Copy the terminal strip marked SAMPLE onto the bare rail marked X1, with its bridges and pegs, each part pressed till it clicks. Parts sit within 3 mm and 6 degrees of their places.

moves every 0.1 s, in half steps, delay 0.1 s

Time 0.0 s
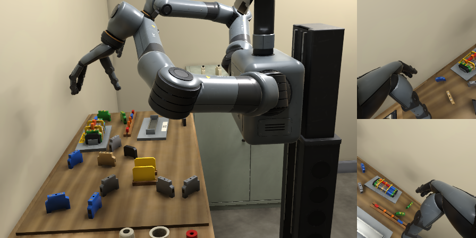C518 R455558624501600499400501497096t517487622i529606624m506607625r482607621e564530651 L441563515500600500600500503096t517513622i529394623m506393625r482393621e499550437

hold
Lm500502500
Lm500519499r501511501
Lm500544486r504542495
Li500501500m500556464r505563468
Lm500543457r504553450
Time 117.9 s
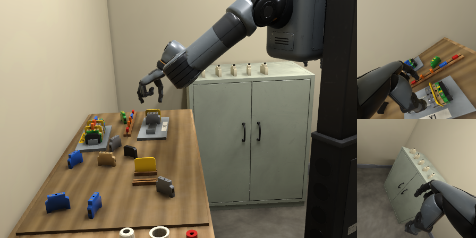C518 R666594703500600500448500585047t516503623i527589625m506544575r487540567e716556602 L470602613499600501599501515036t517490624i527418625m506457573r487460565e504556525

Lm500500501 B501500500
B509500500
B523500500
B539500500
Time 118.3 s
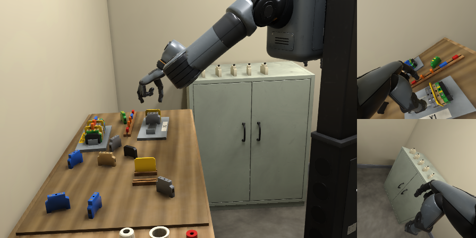C518 R665593704500600501448499585047t516503623i527589625m506544575r487540567e714556606 L470602614499600501599501515037t516491624i527418625m506457574r487460566e501556529

B550500500
B555500500
B553500500
B545500500
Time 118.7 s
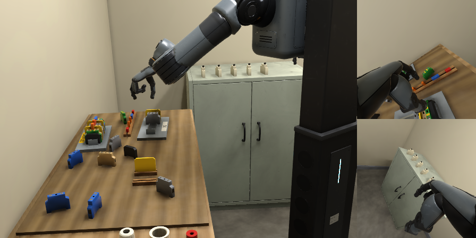C518 R653594724500600500448500585047t516503623i527589625m506544575r487540567e702556625 L457603634499600500599501515037t516491624i527418625m506457574r487460566e490556548

B531500500
L506494492 B515500500
B503500505
B499500515
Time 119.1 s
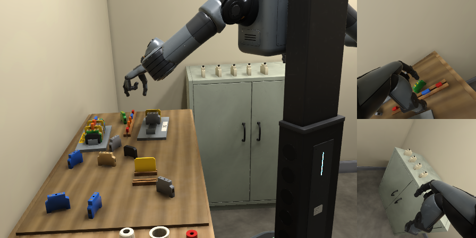C518 R647594733500600500448500585047t516503623i527589625m506544575r487540567e698556632 L451603644500600500599500515037t517491624i527418625m506457575r487460566e485556555

B499500530
R496500502 L498502498 B500500543
R492502504 L494504500 B500500555
R494500502 B500500563
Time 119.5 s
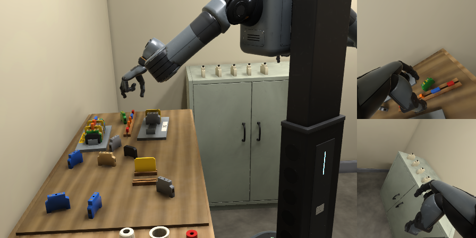C518 R634594736500600500440500580047t516503623i527589625m506544575r487540567e691556643 L447602628499600500597501524037t517491624i527418625m506457575r487460566e489556541

R498498498 B500500570
L502498494 B500500575
B500500578
R498500500 B500500578
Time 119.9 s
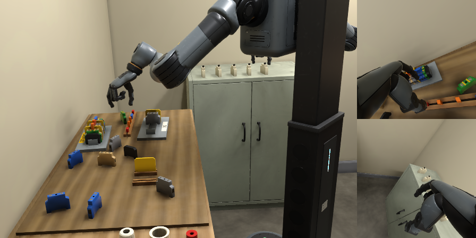C518 R600593739500600500425500566047t516503623i527589625m506544575r487540567e676556661 L440602595499600500590501543037t517491624i527418625m506457575r487460566e500556518

B500500576
B500500572
B500500565
B500500557
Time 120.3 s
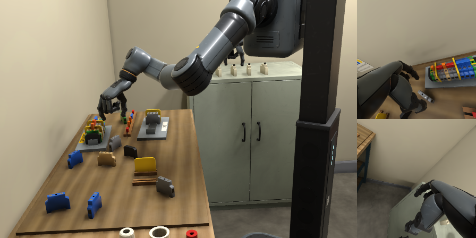C518 R565594735500600500412500548047t516503623i527589625m506544575r487540567e657556675 L441603559499600500578501562037t517491624i527418625m506457575r487460566e516556498

L500500502 B500500546
R502500502 B500500534
L500500504 B500500521
R504500502 B500500508
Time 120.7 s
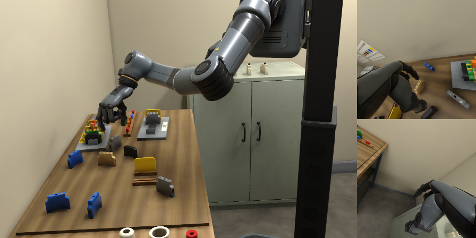C518 R545593730500600500407500536047t516503623i527589625m506544575r487540567e646556681 L445603539499600500570501572037t517491624i527418625m506457575r487460566e526556489

R506500502 L500498504
hold
hold
hold
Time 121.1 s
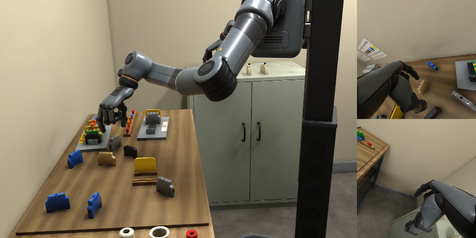C518 R545593730500600500407500536047t516503623i527589625m506544575r487540567e646556681 L445602539499600500569501572037t517491624i527418625m506457575r487460566e525556490

hold
L498496496500508500500t500502500i500496500
L494492490500518500500t500507500i501492500
L492492486500526500500
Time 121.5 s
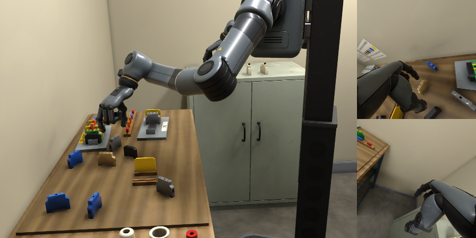C518 R545593730500600500407500536047t516503623i527589625m506544575r487540567e646556681 L445602538499600500572501569038t516491624i527416625m506457575r487460566e526555488

L490494484500532500500
L490498482500536500500
L490502480500536500500
L490504482500534500500
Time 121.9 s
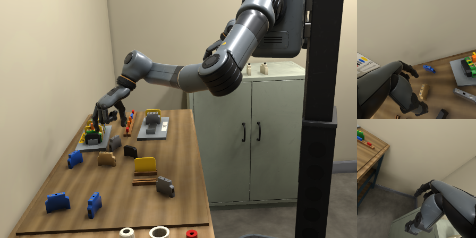C518 R545593729500600500407500536047t516503623i527589625m506544575r487540567e646556681 L443601535499600500587501550047t516498624i527410625m506457575r487460566e530549481

L488504482500534500500
L488508482500534500500
L488510482500534500500
L490514482500534500500e508468480
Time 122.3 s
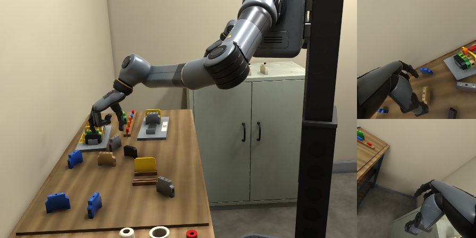C518 R545593730500600500407500536047t516503623i527589625m506544575r487540567e646556681 L440603531500600500596500526048t516498624i527410625m506457575r487460566e532543476

L490518482500534500500
L490524482502534500500
L490532482502530500500
L492536488500522500500
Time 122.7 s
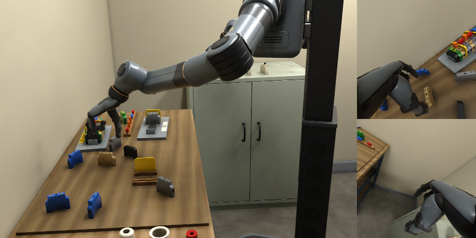C518 R545593730500600500407500536047t516503623i527589625m506544575r487540567e646556681 L438607527500600500600500501048t516498624i527410625m506457575r487460566e533538474

L496536494500514500500
L498524498
hold
hold
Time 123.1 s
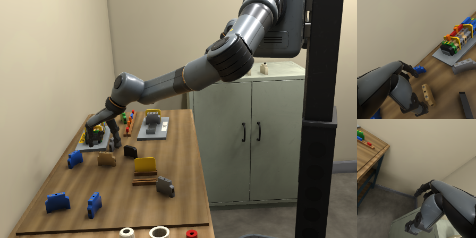C518 R545593729500600500407500536047t516503623i527589625m506544575r487540567e646556681 L437614526500600500600500492048t516498624i527410625m506457575r487460566e533540474

hold
hold
L504514502t500498500i499504500
L508528504t500495500i499507500
L506532504
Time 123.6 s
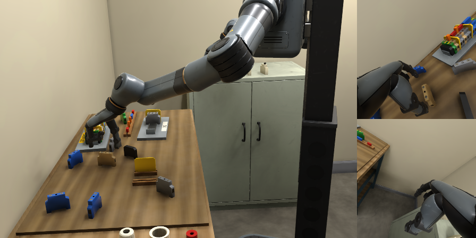C518 R545593730500600500407500536047t516503623i527589625m506544575r487540567e646556681 L437615526500600500600500493046t516497624i527412625m506457575r487460566e534542475

L502526502500502502500t500496500i499506500
L500514500t500496500i499506500
L500506500500500500500
Lt500497500i499505500
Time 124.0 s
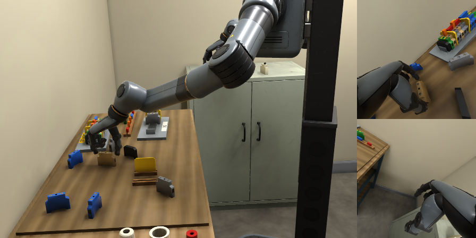C518 R545593729500600500407500536047t516503623i527589625m506544575r487540567e646556681 L438620527499600500600501492036t517492624i527421625m506457575r487460566e534544476

Lt500497500i499504500
Lt500497500i499505500
Lt500497500
Lt500496500i499504500
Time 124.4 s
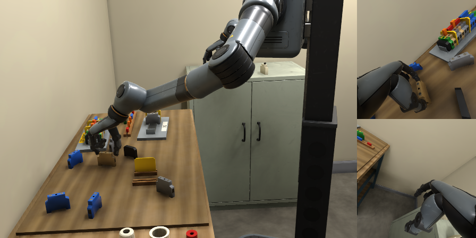C518 R545593730500600500407500536047t516503623i527589625m506544575r487540567e646556681 L438620527500600500600500492030t517488624i526426625m506457575r487460566e534545476

Lt500495500i499504500
Lt500495500i500504500
Lt501497500i500502500
Lt501490499i499509498m500500498r500500498
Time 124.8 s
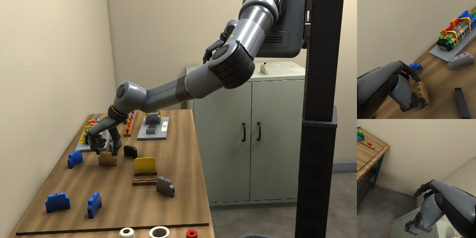C518 R545593730500600500407500536047t516503623i527589625m506544575r487540567e646556681 L438620527500600500600500492026t516485624i526428625m506457575r487460566e534544476

Lt502482497i499516495m500500497r500500497
Lt502480497i499518495
Lt502479496i498519494m500500497r500500497
Lm500500497r500500497
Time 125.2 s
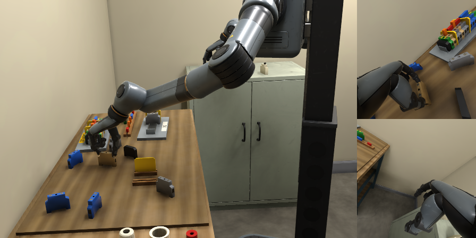C518 R545593729500600500407500536047t516503623i527589625m506544575r487540567e646556681 L438620527500600500600500492024t516484623i526430624m506456572r487460564e534544476

Lm500500497
L500496500t504480497m500500497r500500497
L502476502
L504454506m500500497r500499497
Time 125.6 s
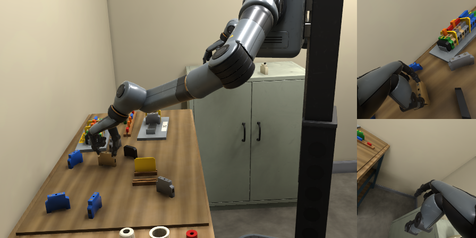C518 R545593729500600500407500536047t516503623i527589625m506544575r487540567e646556681 L438619527500600500600500492023t515483623i526430624m506456568r487460560e534543475

L512438530500498500500
L523434556500494500500t505480496m500500497r500499498
L531442578500494500500e488500506
L537456590500492498500e480516518
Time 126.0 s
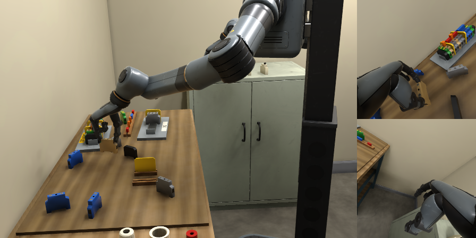C518 R545593729500600500407500536047t516503623i527589625m506544575r487540567e646556681 L441606535499600500600501495024t515483624i526430624m506456565r487458557e533541475

L539468596500492498500m500499499r500499499e474532530
L539476600500492500500e472542540
L539482600500492500500e469546548
L539484600500492500500e467548556
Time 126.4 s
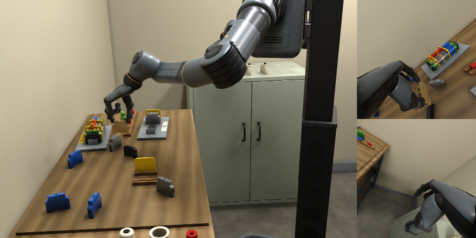C518 R545593730500600500407500536047t516503623i527589625m506544575r487540567e646556681 L450600555499600500600501501024t516483624i526430624m506456564r486458556e527549482

L541488602500492498500e465548564
L541492602500492498500e465546572
L541494602500492500500e467544580
L541496602500492500500e469540586
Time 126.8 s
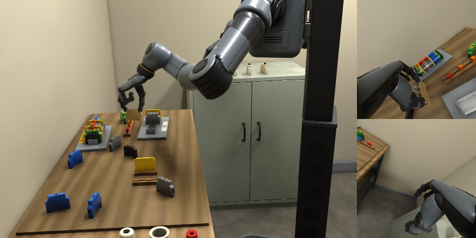C518 R545593730500600500407500536047t516503623i527589625m506544575r487540567e646556681 L458597577500600500600500507024t516483624i526430624m506455563r486457556e520559498

L541498602500492498500e471536590
L539502600500492498500e477532592
L537508594500494500500e483526590
L533512584500494500500e491520580
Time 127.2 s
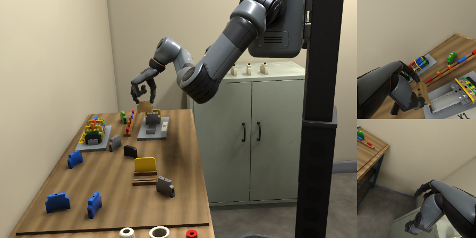C518 R545593730500600500407500536047t516503623i527589625m506544575r487540567e646556681 L467597599500600500599500513024t516483624i526430624m506455563r486457556e515565517

L523522556e499514552
L512530524e504508522
L504522504
L500508498
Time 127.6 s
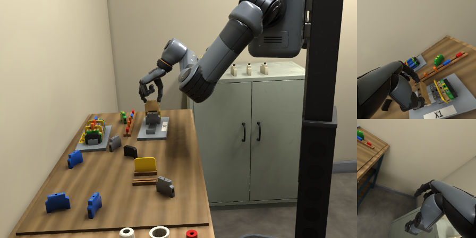C518 R545594730500600500407500536047t516503623i527589625m506544575r487540567e646556681 L471602609500600500599500515024t516483624i526430624m506455563r486457556e515568524

hold
hold
hold
hold
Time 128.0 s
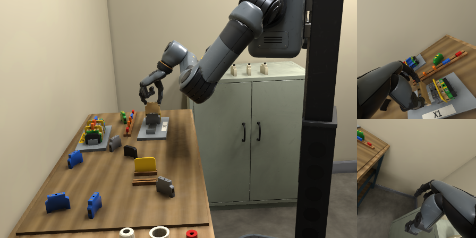C518 R545593730500600500407500536047t516503623i527589625m506544575r487540567e646556681 L471603609500600500599500515024t516483624i526430624m506455563r486457556e515568524

L496522502502498502500
L494544504502496504500
L496550506
L498544506
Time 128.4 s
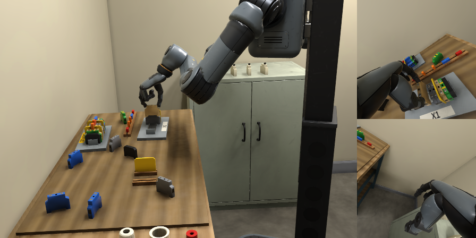C518 R545593729500600500407500536047t516503623i527589625m506544575r487540567e646556681 L470609610499600501599501517024t516483624i526430624m506455563r486457556e517569525

L500538506
L500530502
L502526502
L502526502t505480496e500500500
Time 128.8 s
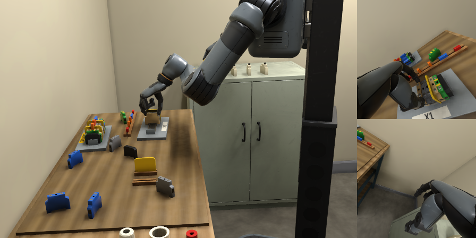C518 R545593730500600500407500536047t516503623i527589625m506544575r487540567e646556681 L470616611499600501599501517024t515483623i526430624m506455563r486457556e518570526

L502532502
L502538502
L502536502t503480497
L504530500
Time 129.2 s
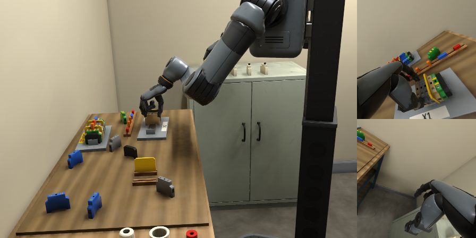C518 R546593729500600500407499535047t516503623i527589625m506544575r487540567e646556681 L470617611497600502598503517024t515484623i526430624m506455563r486457556e518570526

L502516498
R496502504 L500502498
R496500502 L500500498
hold
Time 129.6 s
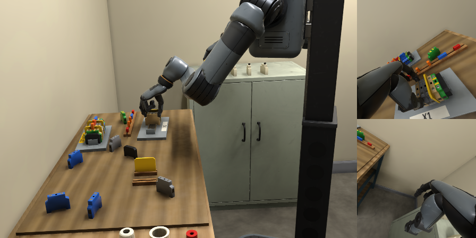C518 R545594730500600500407500536047t516503623i527589625m506544575r487540567e646556681 L470617611498600501598502517024t514483623i526430624m506455563r486457556e518570526

hold
hold
L500510500
L502518500
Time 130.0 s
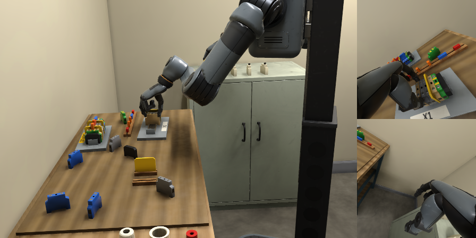C518 R545593730500600500407500536047t516503623i527589625m506544575r487540567e646556681 L470617611498600501599502517024t514483623i526430624m506455563r486457556e518570526

L502524500
L502530500
L504536500
L504540500
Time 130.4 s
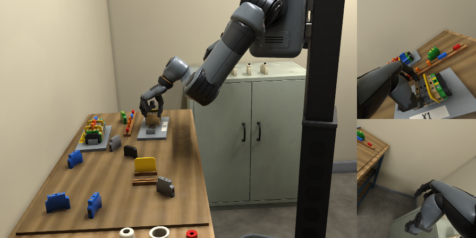C518 R546593729500600500407499536047t516503623i527589625m506544575r487540567e646556681 L470617611497600502598503517024t514483623i526430624m506455563r486457556e518570526

L504540500
hold
hold
L502522498
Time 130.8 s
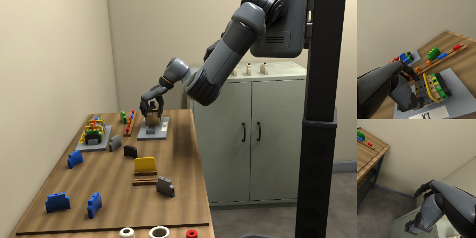C518 R546593729499600500407499536047t516503623i527589625m506544575r487540567e646556681 L470618611496600502598504518024t513483623i526430623m506455563r486457556e519571526

L502508498
L502506498
L502506498
hold
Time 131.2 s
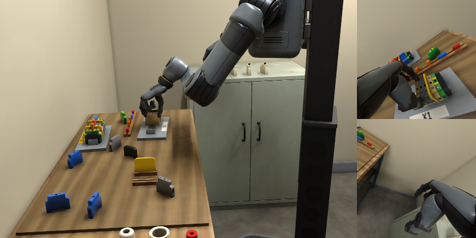C518 R545593730500600500407500536047t516503623i527589625m506544575r487540567e646556681 L470617611498600501598502517024t514483623i526430624m506455563r486457556e519571526

hold
L502504500t503485498i499514497e496494498
L502496500t501495499i500505499
L500472496500498498500t500501500i500500499
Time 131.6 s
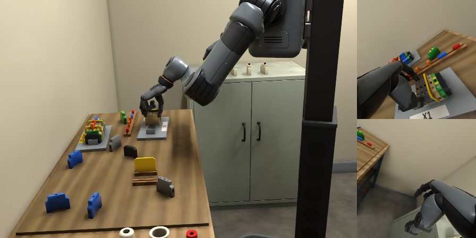C518 R545593730500600500407500536047t516503623i527589625m506544575r487540567e646556681 L470617611498600501599502517024t514483623i526429624m506455563r486457556e518570526

L496446490500494500500t500502500i500499500
L482440470500480500500t500502500i500499500
L471458450498468498500t501506500i501492501m500501504r500501504
L465476440498462498500t501510500i501487501m500501507r500502506e496496490
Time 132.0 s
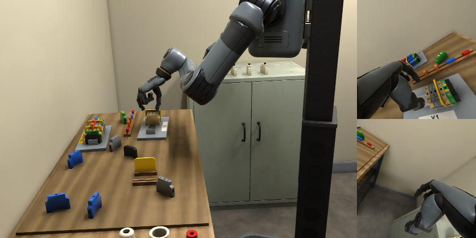C518 R545593730500600500407500536047t516503623i527589625m506544575r487540567e646556681 L467607605499600501595501530028t514486623i526426624m506456564r487458557e517569525

L463486438500460500500t502512500i502484501m500501509r500503507
L461490438500460500500m500500506r500501506
L463494438498462500500m500500504r500500504
L465498438498460500500m500499502
